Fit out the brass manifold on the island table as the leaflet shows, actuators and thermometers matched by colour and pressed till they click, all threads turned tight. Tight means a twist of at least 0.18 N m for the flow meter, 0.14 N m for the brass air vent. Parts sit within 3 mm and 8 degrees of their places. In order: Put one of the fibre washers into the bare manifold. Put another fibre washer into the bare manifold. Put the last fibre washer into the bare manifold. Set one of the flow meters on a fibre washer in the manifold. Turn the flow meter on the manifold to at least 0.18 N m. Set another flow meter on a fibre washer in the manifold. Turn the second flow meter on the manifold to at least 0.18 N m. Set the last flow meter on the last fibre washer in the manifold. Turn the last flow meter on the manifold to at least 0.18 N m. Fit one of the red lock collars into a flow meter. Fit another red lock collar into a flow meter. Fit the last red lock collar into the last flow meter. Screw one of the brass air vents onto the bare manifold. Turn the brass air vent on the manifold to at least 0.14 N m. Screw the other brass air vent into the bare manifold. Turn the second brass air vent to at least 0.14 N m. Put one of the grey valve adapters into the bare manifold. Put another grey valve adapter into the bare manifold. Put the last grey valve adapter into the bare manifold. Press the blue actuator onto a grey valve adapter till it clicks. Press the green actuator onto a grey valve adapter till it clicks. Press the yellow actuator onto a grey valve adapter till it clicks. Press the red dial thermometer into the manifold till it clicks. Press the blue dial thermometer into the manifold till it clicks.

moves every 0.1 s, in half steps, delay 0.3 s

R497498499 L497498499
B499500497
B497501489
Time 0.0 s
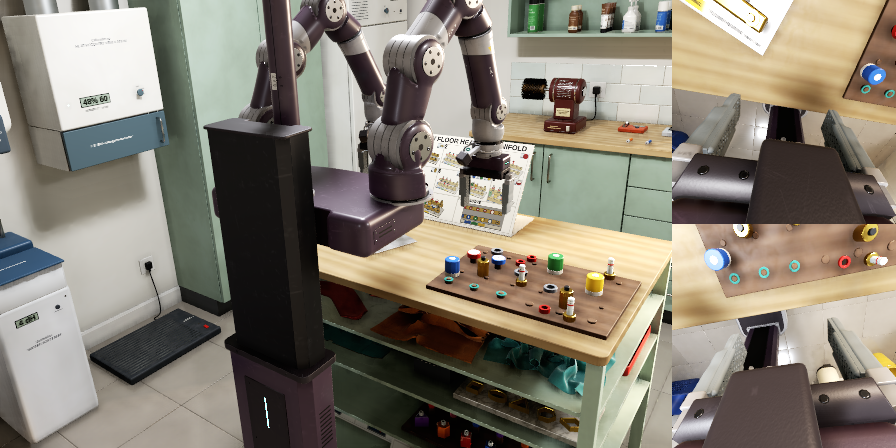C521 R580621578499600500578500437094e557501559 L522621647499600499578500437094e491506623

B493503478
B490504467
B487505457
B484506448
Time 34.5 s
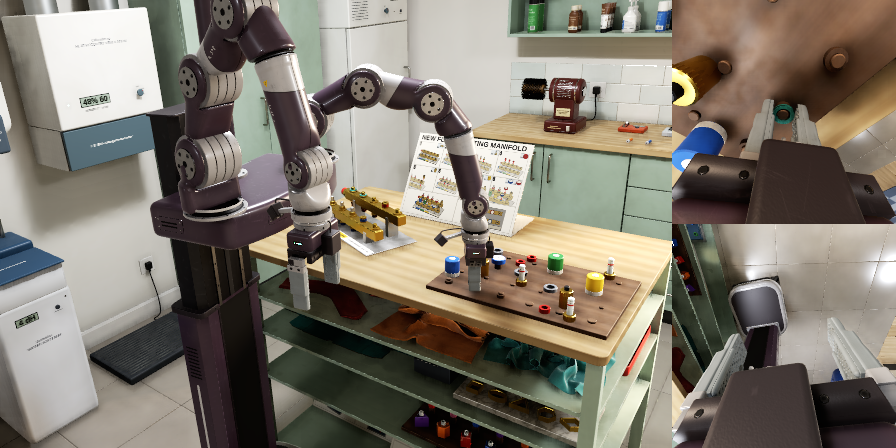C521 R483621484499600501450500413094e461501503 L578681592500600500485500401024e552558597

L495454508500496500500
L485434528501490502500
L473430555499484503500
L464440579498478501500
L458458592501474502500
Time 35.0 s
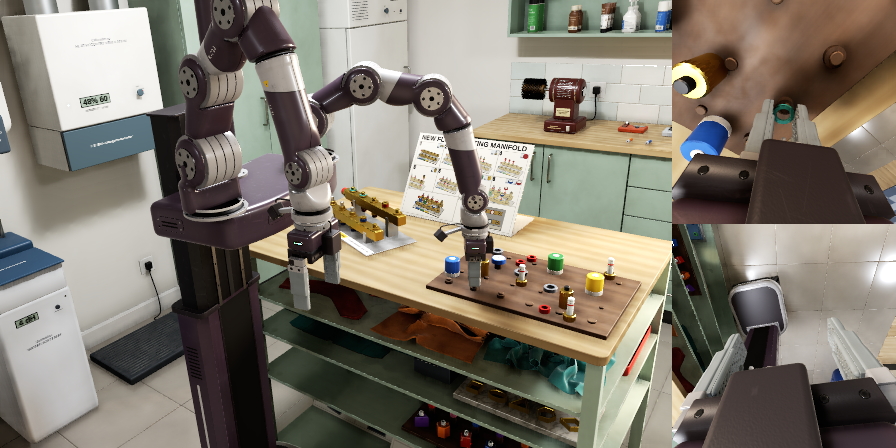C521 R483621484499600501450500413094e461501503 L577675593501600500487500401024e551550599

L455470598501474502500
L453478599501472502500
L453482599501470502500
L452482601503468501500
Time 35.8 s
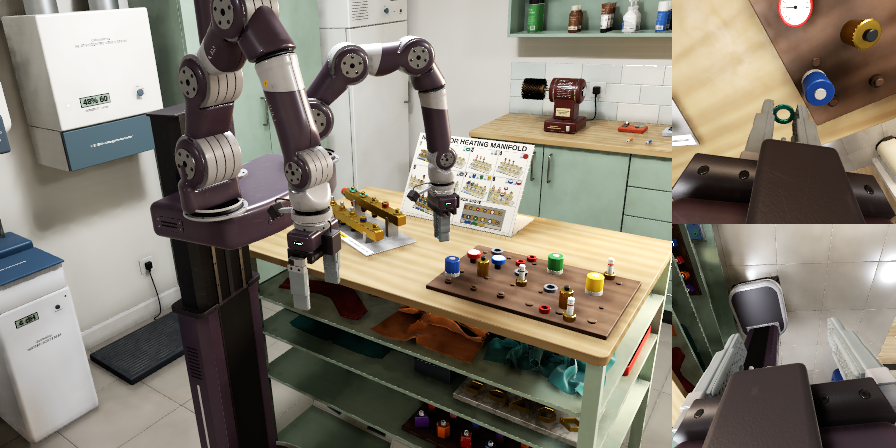C521 R483621484499600501450500413094e461501503 L560659631501600499526499403024e541533629

L453480602503466501500
L452480601503466501500
L451480599501466502500
L452480601501466502500
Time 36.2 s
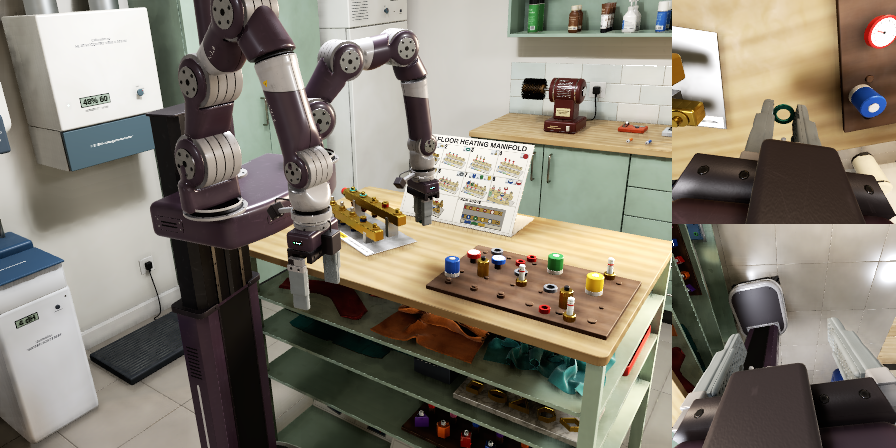C521 R483621484499600501450500413094e461501503 L551655652500600499549499413024e532530645

L452480601501466502500
L452480601503468501500
L452480601503470501500
L452482601501470502500
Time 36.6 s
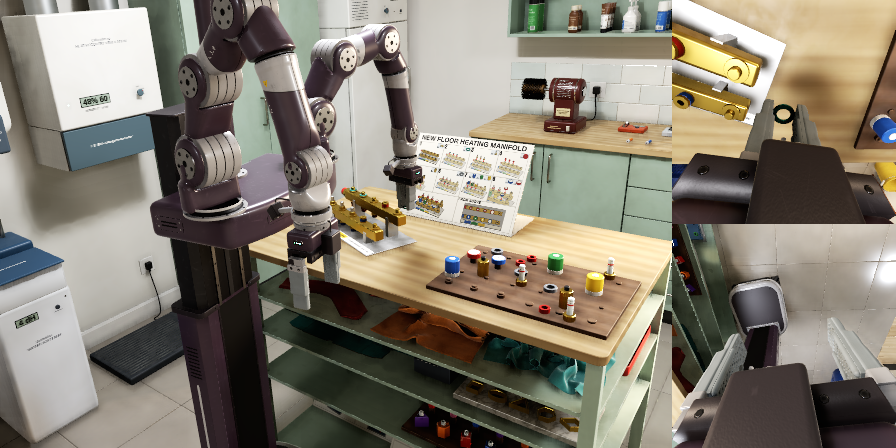C521 R483621484499600501450500413094e461501503 L541651673500600499569499427024e522528658

L451484599501472502500
L452492598503474501500
L455514594503476501500
L460534584501480502500
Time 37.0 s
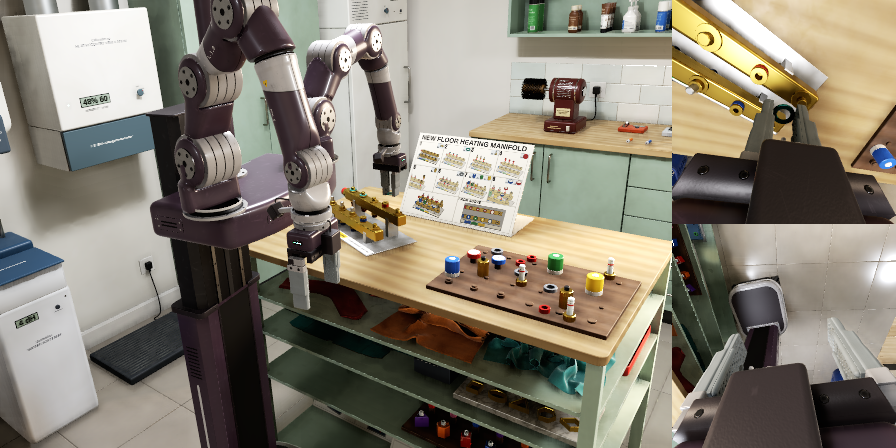C521 R483621484499600501450500413094e461501503 L530647697500600499585499447024e512529668

L474546554503486501500
L488546522503492501500
L496528505
L497508499
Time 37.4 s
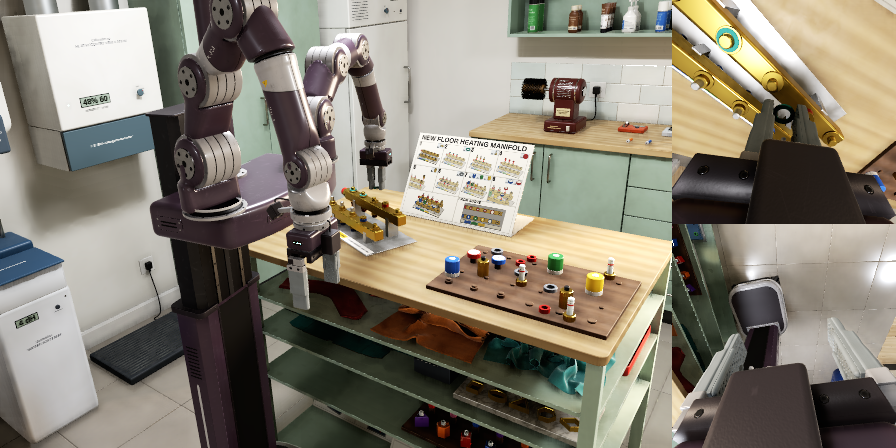C521 R483621484500600501450500413094e461501503 L523652713500600499591500459024e507539677

hold
hold
hold
L499502498
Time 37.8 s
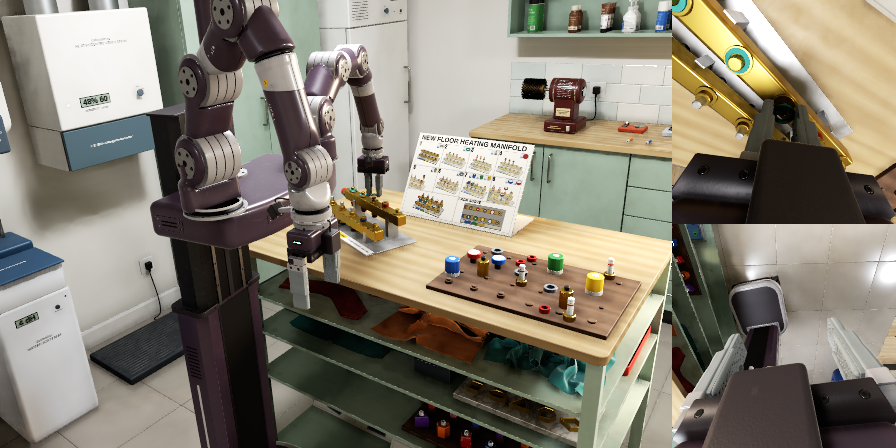C521 R483621484499600500450500413094e461501503 L522657715500600500592500461024e507542678

L499506498
L497506499
L497504499
L498504497
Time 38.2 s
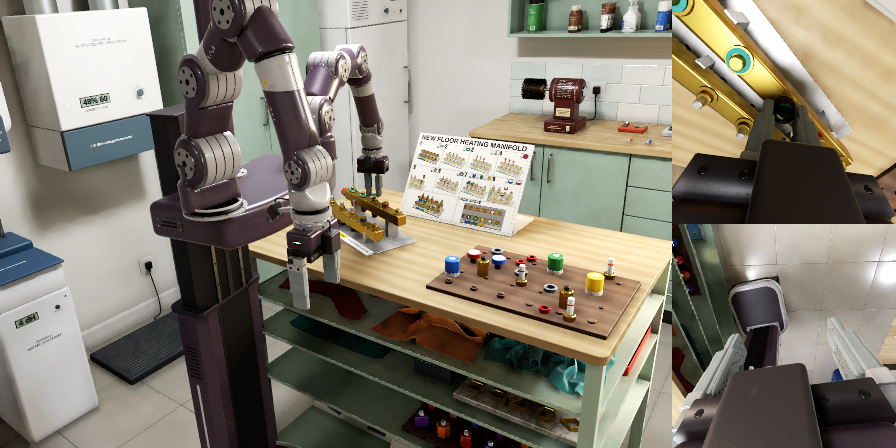C521 R483621484499600500450500413094e461501503 L522658715500600500592500461024e507543679

L498504497
L499504498
hold
L500504500
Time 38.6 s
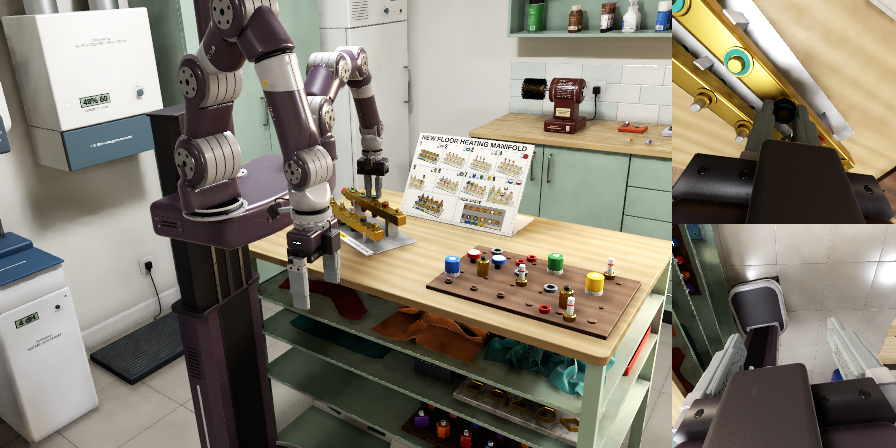C521 R483621484499600500450500413094e461501503 L522659715500600500592500461024e507544679

hold
L499500498
hold
L499504498
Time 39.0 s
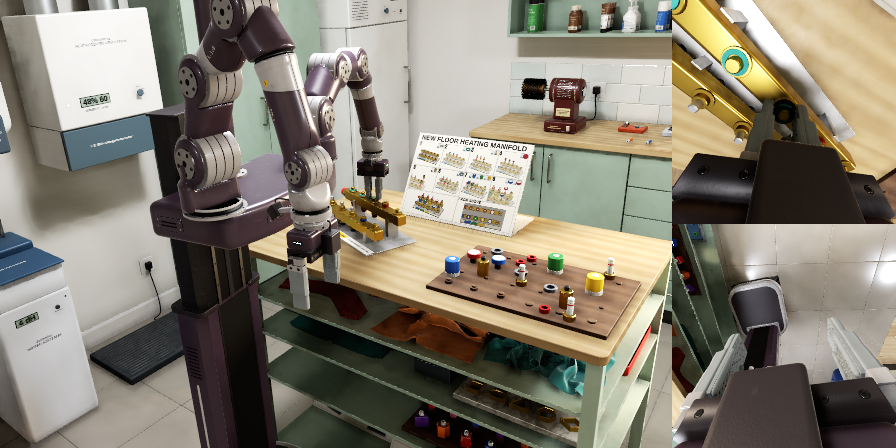C521 R483621484499600500450500413094e461501503 L522660715499600499592500461024e507545679

L499508498
hold
hold
hold
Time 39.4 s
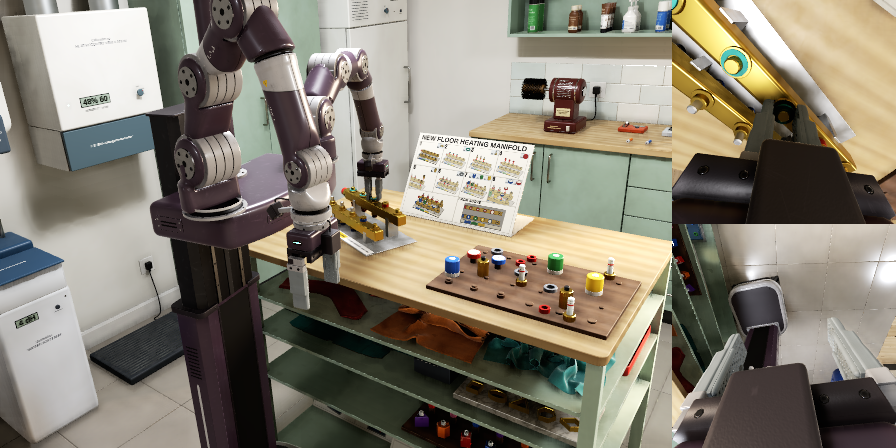C521 R483621484499600500450500413094e461501503 L522661715500600500592500461024e507546679

hold
L497500499500500500513
L497498499
L499498498
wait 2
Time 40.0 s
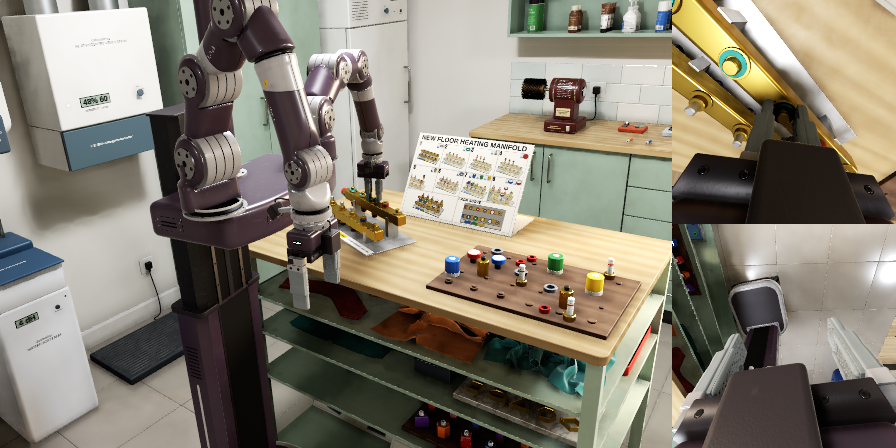C521 R483621484499600500450500413094e461501503 L522661715500600499592500461037e507546679

L499496498
hold
hold
hold
hold
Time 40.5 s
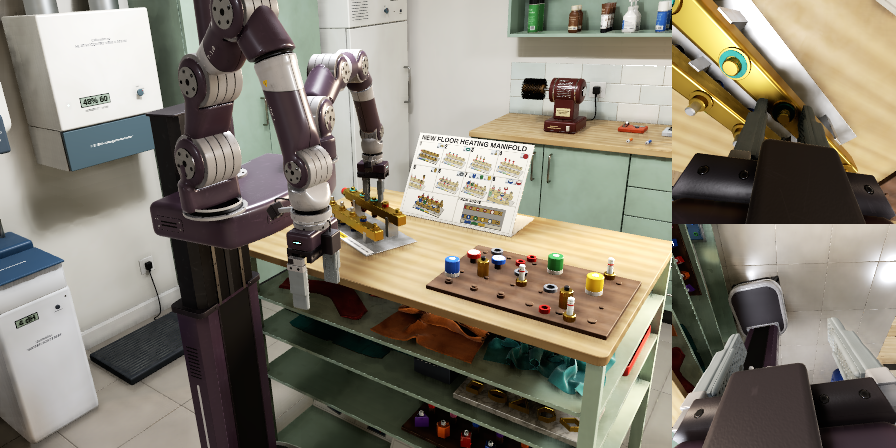C521 R483621484499600500450500413094e461501503 L522661715500600500592500461037e507546679

hold
L498498497
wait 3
L501478497
L505456492
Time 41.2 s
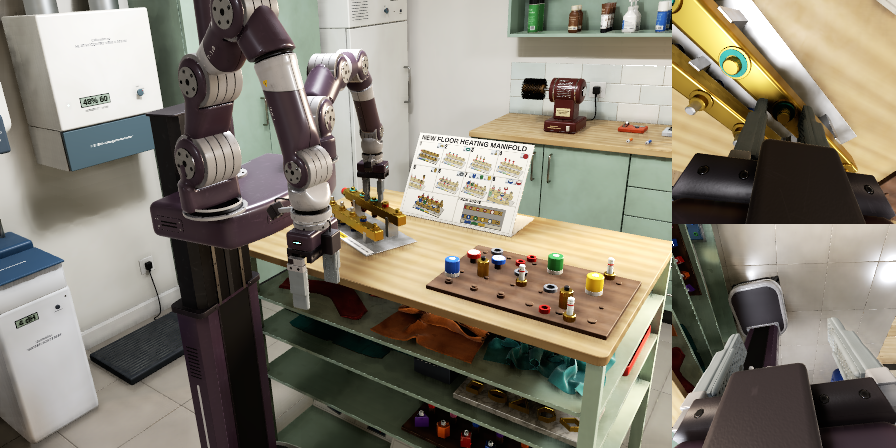C521 R483621484499600500450500413094e461501503 L522661715500600500592500461037e507545679

L520442471502506499500
L536442447500512500504
L551462426500514500500
L559484416500516500500
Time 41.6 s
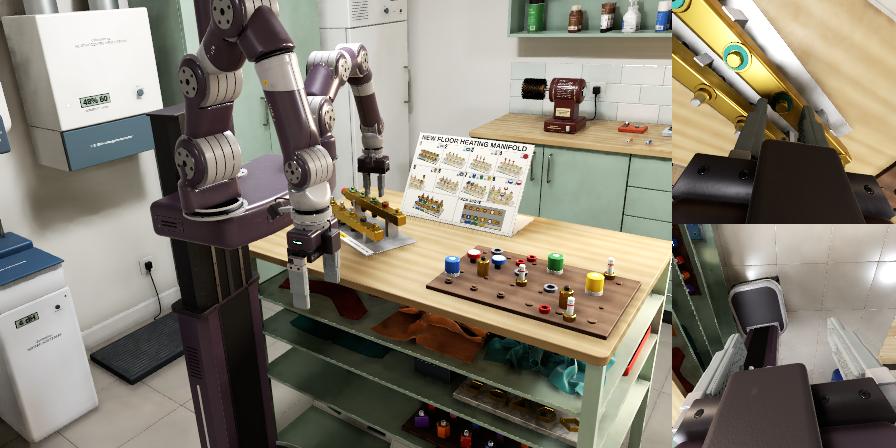C521 R483621484499600500450500413094e461501503 L524654712500600500591500459037e508538676

L562500414497516499500
L562508414497518499500
L561512413497520499500
L563510412499520498500
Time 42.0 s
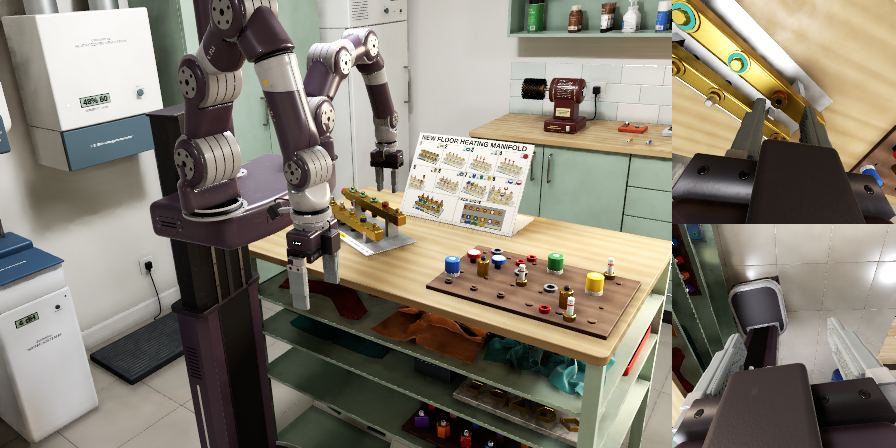C521 R483621484499600500450500413094e461501503 L537649693500600500585500448041e516531666

L563510412499520498500
L561510413499520498500
L561512413499522498500
L561512413499522498500
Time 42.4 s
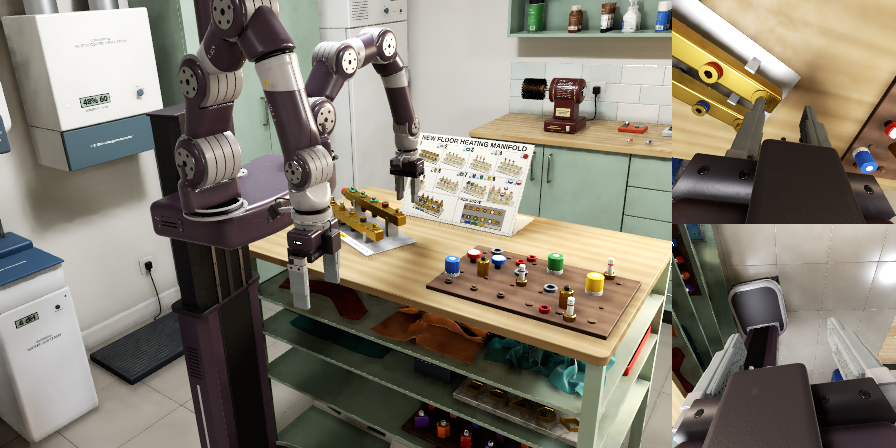C521 R483621484499600500450500413094e461501503 L551652675500600500577501436041e527531656

L561510413497522499500
L561510413497522499500
L561510413499522498500
L561510413499522498500
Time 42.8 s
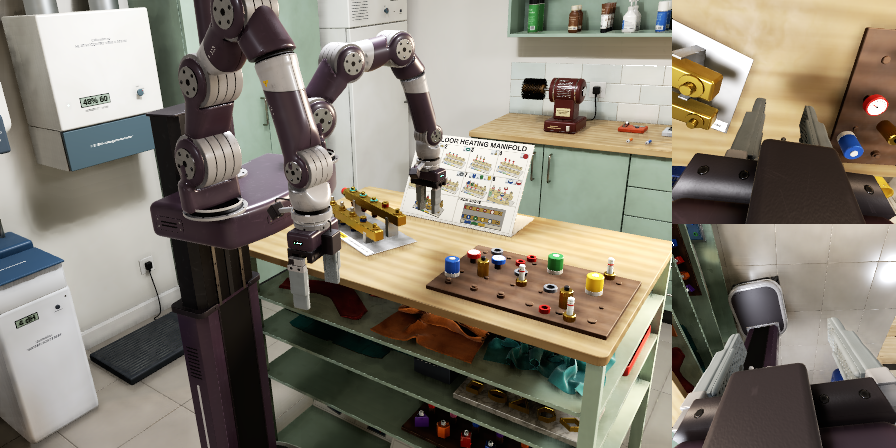C521 R483621484499600500450500413094e461501503 L562654659499600500567501426041e537533644

L560510411499522498500
L561510413499522498500
L561510413499522498500
L561510413499520498500
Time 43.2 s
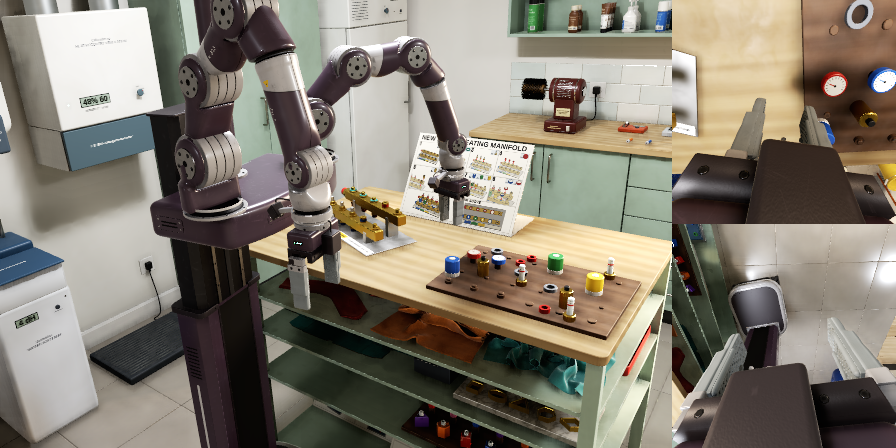C521 R483621484499600500450500413094e461501503 L576657641499600501554501416041e545537631

L559510414497520499500
L559510414497520499500
L561512413499518498500
L561512413498516497500
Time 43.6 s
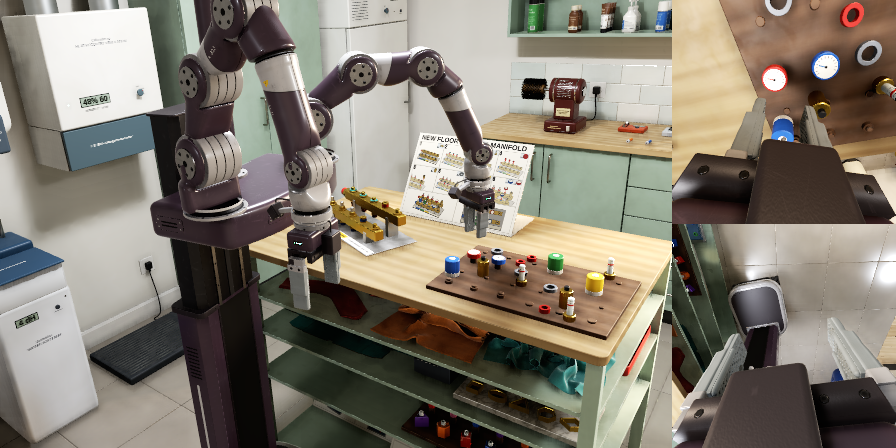C521 R483621484499600500450500413094e461501503 L591660620499600501538501408041e551544619

L560514415498514497500
L555518421499514498500
L542524439499510498500
L527524460499506498500
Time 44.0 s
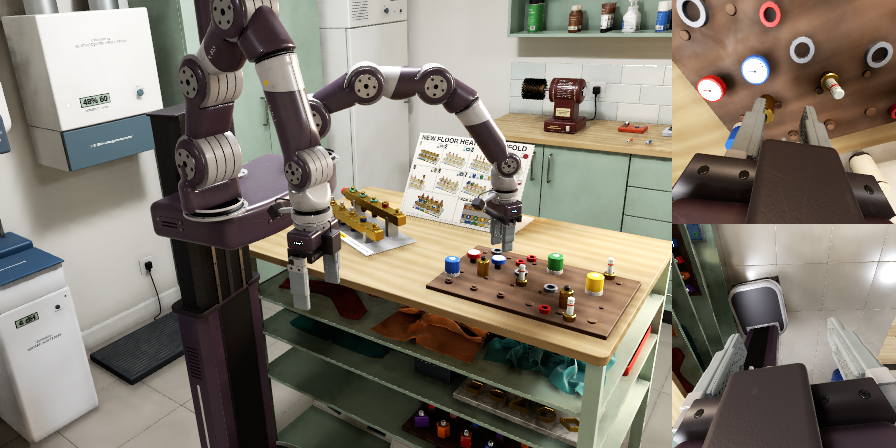C521 R483621484499600500450500413094e461501503 L604663602499600500528501404041e555554607

L512514481
L501504494
hold
hold
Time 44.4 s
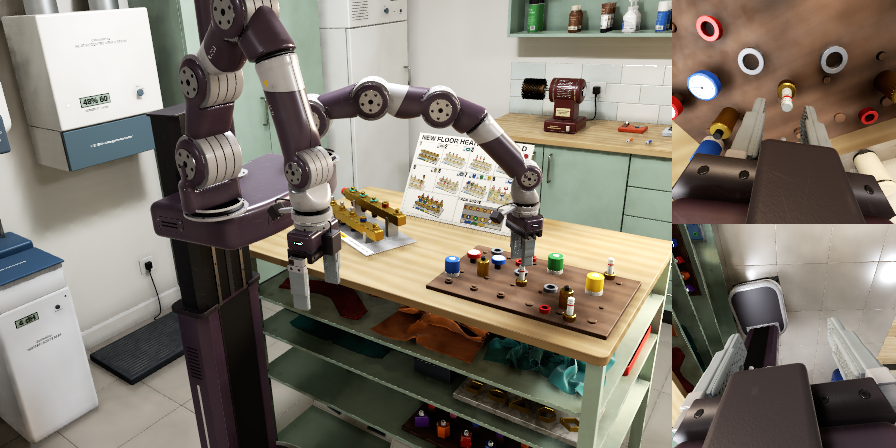C521 R483621484499600500450500413094e461501503 L609667595499600500524501403041e557564602

hold
hold
L498498501
L499498503
hold
